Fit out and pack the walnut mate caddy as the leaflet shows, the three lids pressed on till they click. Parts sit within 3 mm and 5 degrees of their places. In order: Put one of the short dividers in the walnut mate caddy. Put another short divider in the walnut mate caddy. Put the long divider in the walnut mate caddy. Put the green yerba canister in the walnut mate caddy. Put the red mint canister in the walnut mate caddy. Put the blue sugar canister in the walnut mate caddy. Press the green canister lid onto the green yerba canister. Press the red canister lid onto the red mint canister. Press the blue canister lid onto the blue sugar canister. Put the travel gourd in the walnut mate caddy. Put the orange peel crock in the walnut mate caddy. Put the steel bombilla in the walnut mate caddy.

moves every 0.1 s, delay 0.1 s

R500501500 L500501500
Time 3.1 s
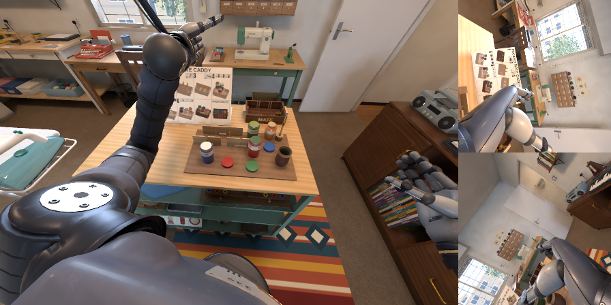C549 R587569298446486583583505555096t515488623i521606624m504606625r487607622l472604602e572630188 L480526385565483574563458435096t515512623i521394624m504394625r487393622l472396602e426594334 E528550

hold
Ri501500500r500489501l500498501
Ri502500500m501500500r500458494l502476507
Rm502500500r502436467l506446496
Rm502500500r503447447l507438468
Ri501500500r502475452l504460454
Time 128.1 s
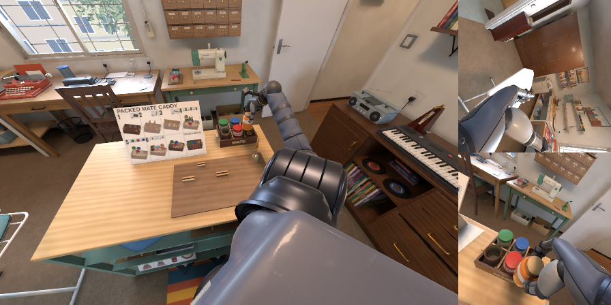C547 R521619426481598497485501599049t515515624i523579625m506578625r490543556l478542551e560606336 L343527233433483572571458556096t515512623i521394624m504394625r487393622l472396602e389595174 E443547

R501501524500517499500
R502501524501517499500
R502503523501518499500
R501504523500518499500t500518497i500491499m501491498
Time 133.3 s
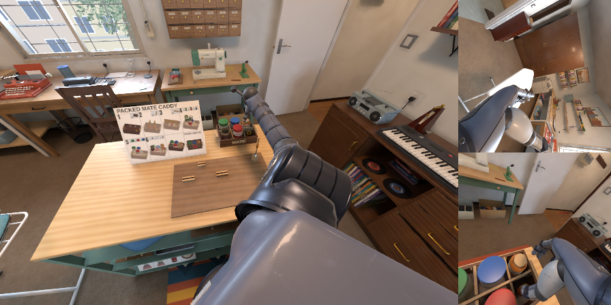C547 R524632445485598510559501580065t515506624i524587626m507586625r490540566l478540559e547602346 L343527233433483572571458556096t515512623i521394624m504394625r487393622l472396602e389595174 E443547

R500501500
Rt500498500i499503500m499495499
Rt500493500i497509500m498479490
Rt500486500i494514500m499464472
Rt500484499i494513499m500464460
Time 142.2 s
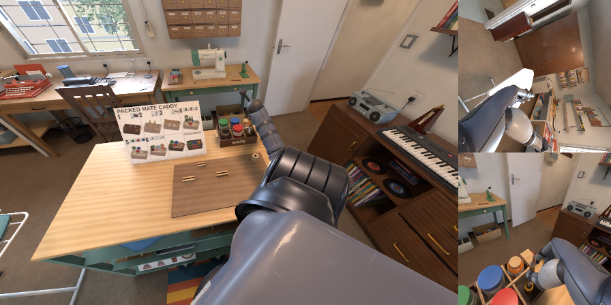C547 R527629437471587540576496564001t516534625i516557626m507544565r490543557l479541552e549618330 L343527233433483572571458556096t515512623i521394624m504394625r487393622l472396602e389595174 E443547

R500510500
R500512499
R500515499
R500517500
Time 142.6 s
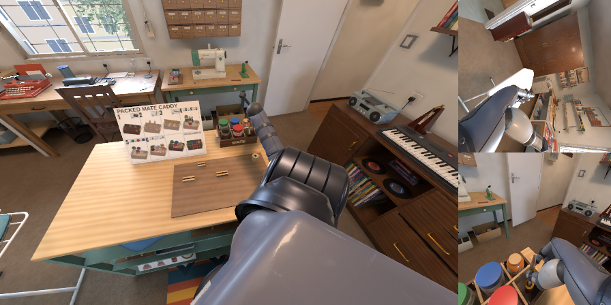C547 R527633437471587540576496564001t516534625i516557626m507544565r490543557l479541552e548619329 L343527233433483572571458556096t515512623i521394624m504394625r487393622l472396602e389595174 E443547

R500516500
R500514500
R500511500e503500499
R500507500
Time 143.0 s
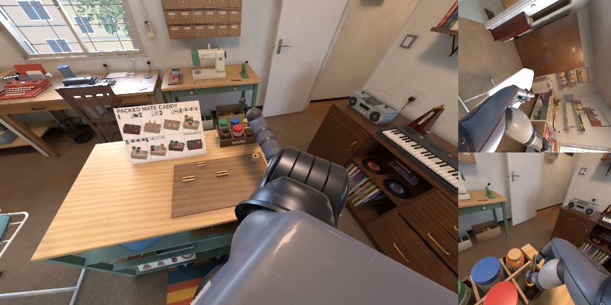C547 R527639437471587540576496564001t516534625i516557626m507544565r490543557l479541552e547620327 L343527233433483572571458556096t515512623i521394624m504394625r487393622l472396602e389595174 E443547

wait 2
Rt500506498i501494498
Rt500502499i500498499
Rt500499500i500501500
Rt500498500i500502500
Rt500497500i499503500
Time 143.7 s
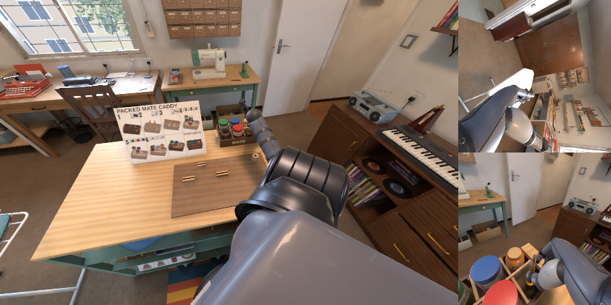C547 R527640437471587540576496564003t516533625i516558626m507544565r490543557l479541552e548620327 L343527233433483572571458556096t515512623i521394624m504394625r487393622l472396602e389595174 E443547

Rt500496500i499504500
Rt500494500i499508500m500500502r500499502l500499503
Rt500496500m500500504r500497504
Ri500504500r500498506
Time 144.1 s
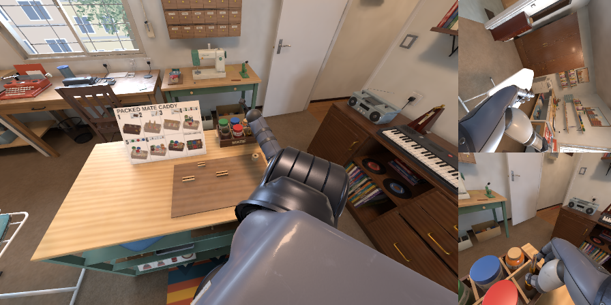C547 R527640437471587540576496564011t515528625i515564626m507544566r490542558l479540553e548620327 L343527233433483572571458556096t515512623i521394624m504394625r487393622l472396602e389595174 E443547

Rl501498503
Rm500500502r500500504l501498503
R500496500
R500489500m500500502r500500502l500500502
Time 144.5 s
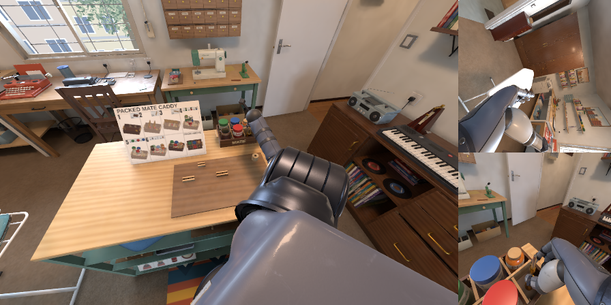C547 R527640437471587540576496564014t515527625i515567626m507544569r490540564l479539557e548620327 L343527233433483572571458556096t515512623i521394624m504394625r487393622l472396602e389595174 E443547

R500478500m499500502
R500471499m499500502
R502472497500501500500t500501500m500500502l500501501
R506478493500502500500t500497500i500503500m500500502
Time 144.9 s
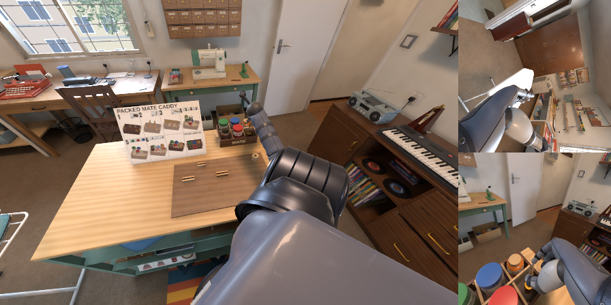C547 R527631437471587540576496564014t515527625i515567626m506544571r490540566l479538559e549619329 L343527233433483572571458556096t515512623i521394624m504394625r487393622l472396602e389595174 E443547

R514483484500504500500t500489500i500511500m500500502
R522486475500505500500t500483500i500517500m500500502e514503487
R527488469500506500500e516505482
R529487466500507500500i500508499e514506480
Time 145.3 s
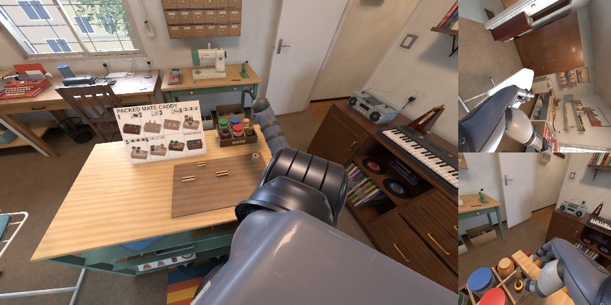C547 R534622428473587542581496559031t515515625i515579626m506544574r490540566l479539559e552619326 L343527233433483572571458556096t515512623i521394624m504394625r487393622l472396602e389595174 E443547

R530487464499507500500e513505479
R530488465499507500500e512505479
R527489468500506500500t500499500e510504481
R524491472500505500500e508503484
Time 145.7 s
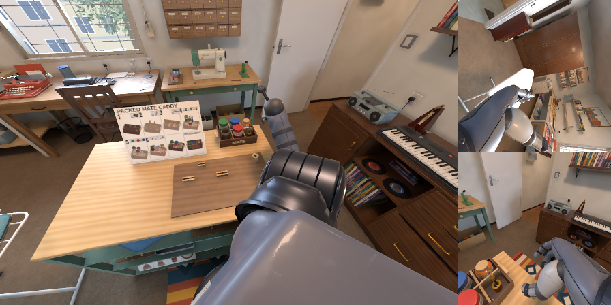C547 R547616413478587545586496550039t515510625i515584625m506544574r490540566l479539559e558622317 L343527233433483572571458556096t515512623i521394624m504394625r487393622l472396602e389595174 E443547

R518495480499505500500e506502489
R511499487
R505501494
hold
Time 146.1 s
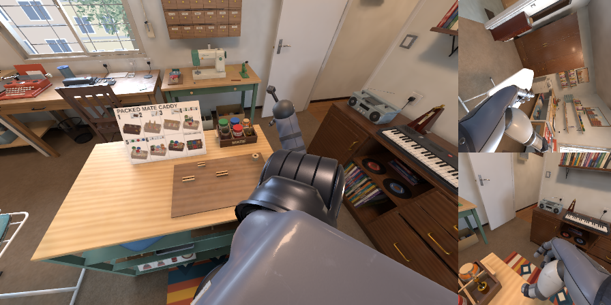C547 R554613405480587546589496546040t515509625i515584625m506544574r490540566l479539559e560623311 L343527233433483572571458556096t515512623i521394624m504394625r487393622l472396602e389595174 E443547

hold
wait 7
R500501500500501500500
hold
hold
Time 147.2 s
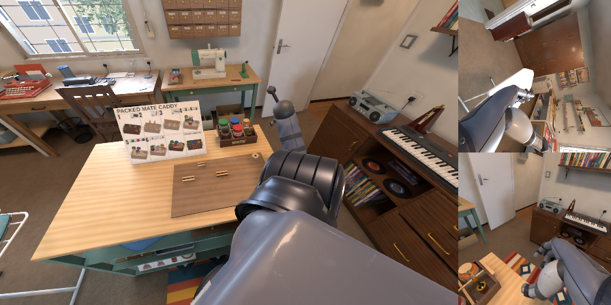C547 R554614405480587545589496546040t515509625i515584625m506544574r490540566l479539559e560623310 L343527233433483572571458556096t515512623i521394624m504394625r487393622l472396602e389595174 E443547

hold
hold
hold
hold
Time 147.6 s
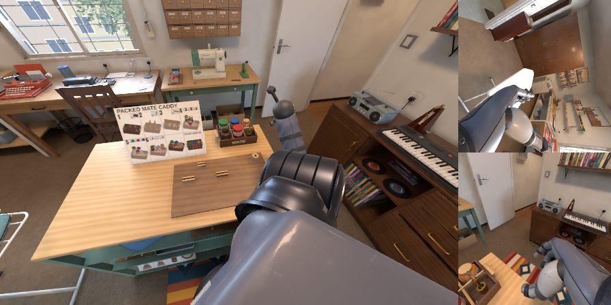C547 R554614405481587545589496545040t515509625i515584625m506544574r490540566l479539559e560623310 L343527233433483572571458556096t515512623i521394624m504394625r487393622l472396602e389595174 E443547

done
